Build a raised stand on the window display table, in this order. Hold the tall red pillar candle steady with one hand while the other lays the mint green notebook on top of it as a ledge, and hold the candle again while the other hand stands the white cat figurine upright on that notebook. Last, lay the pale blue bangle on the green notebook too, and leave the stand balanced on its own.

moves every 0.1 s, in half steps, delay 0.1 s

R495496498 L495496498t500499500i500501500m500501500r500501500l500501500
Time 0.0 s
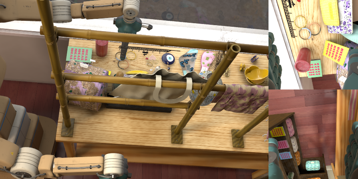C564 R517867321499600500514500599156t500404681i543593684m514593684r486593684l457593684e435817323 L530861496499600500486500401156t500597680i543407683m514407683r486407683l457407683e450813497

R485506506507502501500t500506500i500494500m500494500r500494500l500494500 L490500502504500494500t500494500i500506500m500506500r500506500l500506500
R469518520518502505500t500511500i500489500m500489500r500489500l500489500 L479510507511502484500t500488500i500512500m500512500r500512500l500512500
R450532530527504512500t500511500i500489500m500489500r500489500l500489500 L464520513517502473500t500488500i500512500m500512500r500512500l500512500
R435542541535508515500t500510499i500489500m500489500r500489500l500489500 L454524515520500465500t500490500i500511500m500511500r500511500l500511500
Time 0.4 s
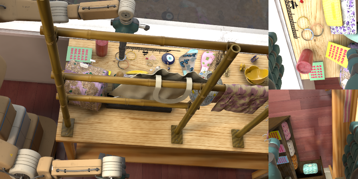C564 R513870324496600508515492598149t500411682i543585684m514585684r486585684l457585684e434819322 L528863498507600506485507401148t500589681i543415684m514415684r486415684l457415684e445817500

R425548548540510518500t500509499i500489500m500489500r500489500l500489500 L447528518520500461500t500490499i500511500m500511500r500511500l500511500
R421552549544512520500t500510499i500489499m500489499r500489499l500489499 L445530519521500458500t500490500i500511500m500511500r500511500l500511500
R419550550544514522500t500510499i500490499m500490499r500490499l500490499 L441530521520498455500t500490500i500511500m500511500r500511500l500511500
R416550552544516522500t500510500i500489500m500489500r500489500l500489500 L439530520518498451500t500490500i500511500m500511500r500511500l500511500
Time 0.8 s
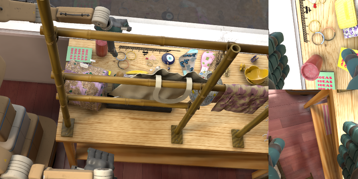C564 R497881335485591538526467591124t500422681i543572684m514572684r486572684l457572684e426827318 L518869502536591521490526404123t500578681i543428684m514428684r486428684l457428684e422834509

R411546551542518526500t500511500i500488500m500488500r500488500l500488500 L435528521515502450500t500490500i500511500m500511500r500511500l500511500
R408542550541518528500t500511500i500488500m500488500r500488500l500488500 L432526525514504451500t500490500i500511500m500511500r500511500l500511500
R408538550539518529500t500511500i500488500m500488500r500488500l500488500 L432524523513504453500t500490500i500511500m500511500r500511500l500511500
R407536551535518531500t500511500i500495500m500495500r500495500l500495500 L434522518510506457500t500490500i500504500m500504500r500504500l500504500
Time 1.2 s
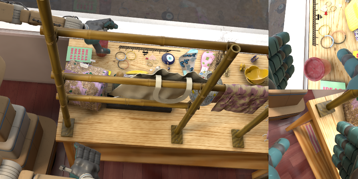C564 R479890347476572565545449573100t500433681i543558683m514558683r486558683l457558683e414837316 L504875507566569529501538408100t500568681i543441684m514441684r486441684l457441684e388844513

R404534550533518531500t500511500i500495500m500495500r500495500l500495500 L439518509508508462500t500490500i500504500m500504500r500504500l500504500
R404530550531518532500t500503500i500498500m500498500r500498500l500498500 L442518503505510467500t500501500i500501500m500501500r500501500l500501500
R402528551529516533500t500510500i500493500m500493500r500493500l500493500 L448516496503508472500t500495500i500504500m500504500r500504500l500504500
R402526551529514533500t500503500i500498500m500498500r500498500l500498500 L456514495501508478500t500499500i500502500m500502500r500502500l500502500
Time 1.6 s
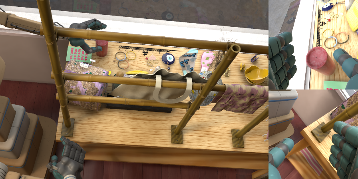C564 R458897359472548583566447553085t500442681i543553684m514553684r486553684l457553684e399847317 L492879509583548527506542409089t500561681i543446684m514446684r486446684l457446684e359845510

R403524553529512531500t500507500i500497500m500497500r500497500l500497500 L472508495501506487500t500497500i500502500m500502500r500502500l500502500
R404522555527512528500t500501500i500501500m500501500r500501500l500501500 L488502497t500497500
R405522558527512523500
R406524560527514521500 Lt500496500
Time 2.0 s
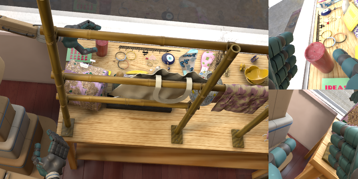C564 R438902371473524593581454535078t500446681i543550684m514550684r486550684l457550684e382855323 L487880508588541525506542409085t500558681i543448684m514448684r486448684l457448684e349844507

R412526564525520522500i500501500m500501500r500501500l500501500 Lt500494499i500503499m500503499r500503499l500503499
R417532571522524525500 Lt500486498i500507499m500507499r500507499l500507499
R438534568515524530500 Lt500499500i500501500m500501500r500501500l500501500
R470526546507518527500 Lt500502500i500498500m500498500r500498500l500498500
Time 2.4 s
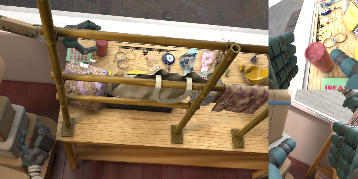C564 R420908386486503599593465514079t500446681i543551684m514551684r486551684l457551684e364860333 L487880508588541525506542409074t500551680i543452683m514452683r486452683l457452683e349845507

R492510517502508514500
hold
hold
hold
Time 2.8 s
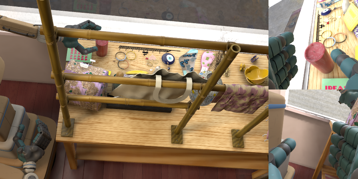C564 R418911390492500600596474508079t500446681i543551684m514551684r486551684l457551684e360860337 L488880508588541525506542409080t500554680i543449683m514449683r486449683l457449683e350845506

hold
hold
hold
R497496499 L497494497
L495492498
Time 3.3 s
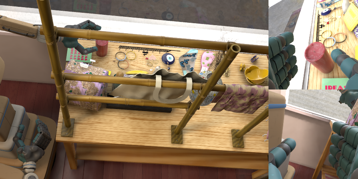C564 R418910390492501600596474508079t500446681i543551684m514551684r486551684l457551684e360860337 L488880508588541525506542409080t500555680i543449683m514449683r486449683l457449683e349845506

hold
hold
hold
L517512504t500499500
L535528506499500498500t500494499i500502500m500502500r500502500l500502500
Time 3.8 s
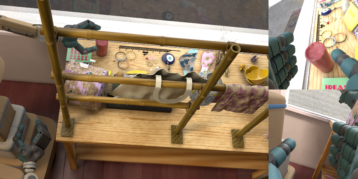C564 R418910390492501600596474508079t500446681i543551684m514551684r486551684l457551684e359860337 L487880508588541525506542409080t500555680i543449683m514449683r486449683l457449683e350845506

L543536508t500498500
L539534509t500496500
L532528508t500488499i500506500m500506500r500506500l500506500
L524520505t500498500i500501500m500501500r500501500l500501500
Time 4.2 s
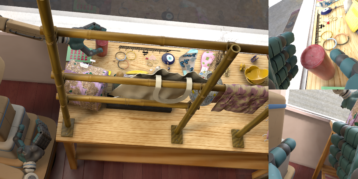C564 R418910390492501600596474508079t500446681i543551684m514551684r486551684l457551684e359860337 L496887510588540525506541409076t500552680i543450683m514450683r486450683l457450683e357848505

L512508502t500501500i500501500m500501500r500501500l500501500
L502500499
hold
hold
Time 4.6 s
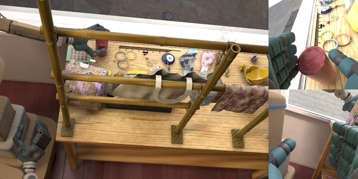C564 R418910390492501600596474508079t500446681i543551684m514551684r486551684l457551684e359860337 L499890511588540525506542409072t500549680i543452683m514452683r486452683l457452683e361849504

Lt500497500i500503500m500503500l500503500
Lt500495500i500505500m500505500l500505500
hold
Lt500495500i500505500m500505500l500505500
Lt500495500i500505500m500505500l500505500
Lt500501500
Lt500501500i500505500m500505500l500505500
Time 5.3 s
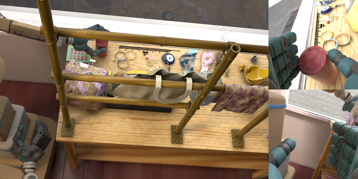C564 R418910390492501600596474508079t500446681i543551684m514551684r486551684l457551684e359860337 L499890511588541525506542409066t500547680i543455683m514455683r486455683l457455683e361849504

hold
Li500505500m500505500l500505500
Li500505500m500505500l500505500
Lt500496500i500501500m500501500r500501500l500501500
Lt500487498i500505499m500505499r500505499l500505499
Lt500479496i500508499m500508499r500508499l500508499
Lt500476495i500510499m500510499r500510499l500510499
Lt500477495i500511499m500511499r500511499l500511499
Lr500511498
hold
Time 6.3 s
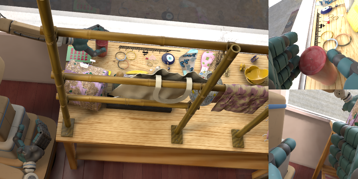C564 R418910390492501600596474508079t500446681i543551684m514551684r486551684l457551684e359860337 L499890511588541525506542409061t500544680i543458684m514458684r486458684l457458684e361849504

Li500510498m500510498l500510498
hold
L497494499
R497502503502502504500 L495474498500500500500
R497506508501504506500 L489450496504502500500
R497508512499506509500 L471436482513508501500
R497508512500506511500 L444440472520516502500
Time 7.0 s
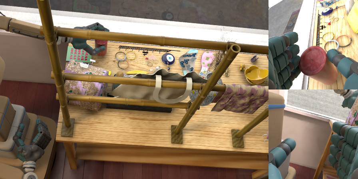C564 R418912392493500600597477506079t500446681i543551684m514551684r486551684l457551684e359860338 L498885511588540525505544410061t500544680i543458683m514458683r486458683l457458683e360848506

R497508512500506511500 L420456461520520507500
R497510512500506511500 L409470455518522507500
R497510514500506511500 L404482450513522510500
R497510514499506509500 L406490449508522509500
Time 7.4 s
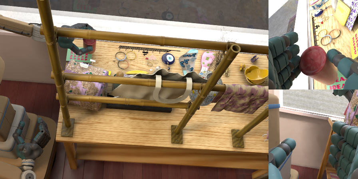C564 R418914395498499600599486502079t500446681i543551684m514551684r486551684l457551684e358860340 L480877502589542518490556418061t500544680i543458683m514458683r486458683l457458683e344842507

R497510514498506510500 L409496446502520510500
R497510514498506512500 L408500444498520512500
R497510512500506511500 L409502441490520511500
R497510512500506511500 L412506438483518512500
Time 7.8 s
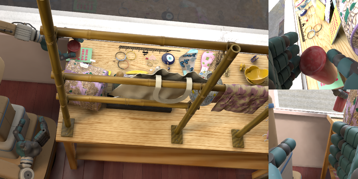C564 R417917398503499600600495497079t500446681i543551684m514551684r486551684l457551684e357860342 L458878489586550504472554421061t500544680i543458683m514458683r486458683l457458683e321832500

R498508512499504509500 L417512433477516512500
R499504509501504506500 L423516428472518512500
R500502504 L431520425473522514500
L440522421477528512500
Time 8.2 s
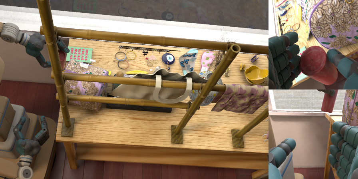C564 R417919401506499600600500494079t500446681i543551684m514551684r486551684l457551684e357860344 L442882474581557485458537417061t500544680i543458683m514458683r486458683l457458683e309826491

L448524420484532509500
L457524421490536507500
L463524424493540503500
L467522429493540499500
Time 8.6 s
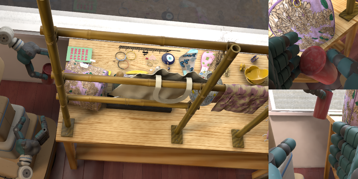C564 R417919401506499600600500494079t500446681i543551684m514551684r486551684l457551684e357860344 L433887459573558464440529425061t500544680i543458683m514458683r486458683l457458683e306825484

L469522433494538496500
L471520434496538495500
L474518435497538493500
L474518439498538490500
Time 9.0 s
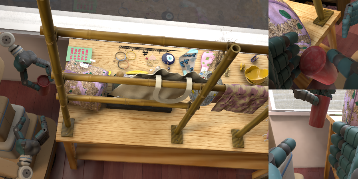C564 R417919401506499600600500494079t500446681i543551684m514551684r486551684l457551684e357860344 L426892445562555444423530444061t500544680i543458683m514458683r486458683l457458683e308829479

L475518441497536488500
L475518443497536488500
L477516447496532486500
L479514452496530486500
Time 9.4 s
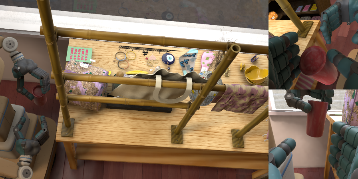C564 R417919401506499600600500494079t500446681i543551684m514551684r486551684l457551684e357860344 L421897432550548428414537465061t500544680i543458683m514458683r486458683l457458683e312833474

L482512458497526488500
L485510465498522490500
L486508473499516492500
L491504480499512494500
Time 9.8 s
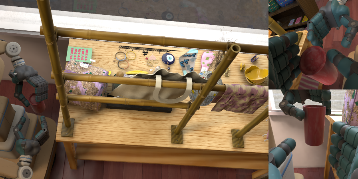C564 R417919401506499600600500494079t500446681i543551684m514551684r486551684l457551684e357860344 L417900423541542419413545480061t500544680i543458683m514458683r486458683l457458683e316838470

L493500488
L497498497499502498500
hold
hold
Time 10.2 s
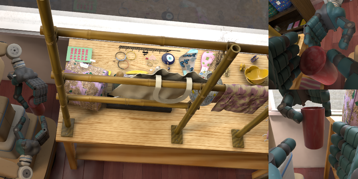C564 R417919400506499600600500494079t500446681i543551684m514551684r486551684l457551684e357860344 L416900422539541418413547482061t500544680i543458683m514458683r486458683l457458683e317839469

hold
hold
L499496498
L500498500
hold
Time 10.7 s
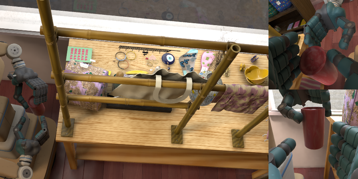C564 R417919400506499600600500494079t500446681i543551684m514551684r486551684l457551684e357860344 L416900422539541418413547482061t500544680i543458683m514458683r486458683l457458683e317839469

hold
hold
R497508514 L498496501499500503500
R498518531 L499498503496500506500
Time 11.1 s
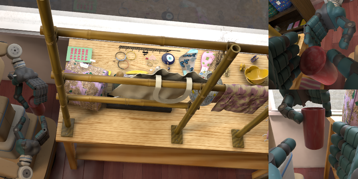C564 R417919401506499600600500494079t500446681i543551684m514551684r486551684l457551684e357860344 L416901422539541418413546482061t500544680i543458683m514458683r486458683l457458683e317839469

R500524546 L499498503493502505500
R500526550 L499498503495502504500
R500520550 L499498503497500503500
R499514544 L498498501
